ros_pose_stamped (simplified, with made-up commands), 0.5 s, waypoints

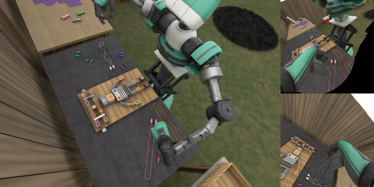R 437 -147 514, 0 0 -100, 100 0 0, 8, tips 22 31 125, 21 63 125, 5 45 116, -9 32 67, -20 34 61. L 404 392 219, -35 8 -93, 25 97 -2, 8, tips 21 -31 125, 21 -63 126, 4 -44 116, -9 -33 67, -20 -34 60. Base. Camera 671 409 928, -34 -33 -88, -83 55 12
right_pose: {position: {x: 0.4370, y: -0.1469, z: 0.5136}, orientation: {x: -0.708, y: -0.707, z: -0.001, w: 0.000}}
right_gripper: {position: 0.0083}
right_thumb: {thumb_x: 0.0219, thumb_y: 0.0307, thumb_z: 0.1248}
right_index: {index_x: 0.0211, index_y: 0.0631, index_z: 0.1252}
right_middle: {middle_x: 0.0049, middle_y: 0.0449, middle_z: 0.1160}
right_ring: {ring_x: -0.0095, ring_y: 0.0325, ring_z: 0.0673}
right_little: {little_x: -0.0197, little_y: 0.0345, little_z: 0.0607}
left_pose: {position: {x: 0.4043, y: 0.3918, z: 0.2190}, orientation: {x: -0.127, y: -0.975, z: -0.016, w: 0.181}}
left_gripper: {position: 0.0078}
left_thumb: {thumb_x: 0.0211, thumb_y: -0.0309, thumb_z: 0.1251}
left_index: {index_x: 0.0210, index_y: -0.0634, index_z: 0.1256}
left_middle: {middle_x: 0.0044, middle_y: -0.0441, middle_z: 0.1158}
left_ring: {ring_x: -0.0089, ring_y: -0.0329, ring_z: 0.0667}
left_little: {little_x: -0.0197, little_y: -0.0344, little_z: 0.0603}
base: {forward: 0.0000, left: 0.0000, turn_left: 0.000}

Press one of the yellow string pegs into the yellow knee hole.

right_pose: {position: {x: 0.4372, y: -0.1470, z: 0.5134}, orientation: {x: -0.707, y: -0.707, z: -0.001, w: 0.000}}
right_gripper: {position: 0.0084}
right_thumb: {thumb_x: 0.0219, thumb_y: 0.0306, thumb_z: 0.1248}
right_index: {index_x: 0.0211, index_y: 0.0632, index_z: 0.1251}
right_middle: {middle_x: 0.0049, middle_y: 0.0447, middle_z: 0.1159}
right_ring: {ring_x: -0.0098, ring_y: 0.0324, ring_z: 0.0675}
right_little: {little_x: -0.0192, little_y: 0.0342, little_z: 0.0614}
left_pose: {position: {x: 0.3650, y: 0.4264, z: 0.1282}, orientation: {x: -0.412, y: -0.878, z: -0.101, w: 0.222}}
left_gripper: {position: 0.0084}
left_thumb: {thumb_x: 0.0211, thumb_y: -0.0308, thumb_z: 0.1251}
left_index: {index_x: 0.0208, index_y: -0.0640, index_z: 0.1253}
left_ring: {ring_x: -0.0088, ring_y: -0.0329, ring_z: 0.0675}
left_little: {little_x: -0.0191, little_y: -0.0345, little_z: 0.0602}
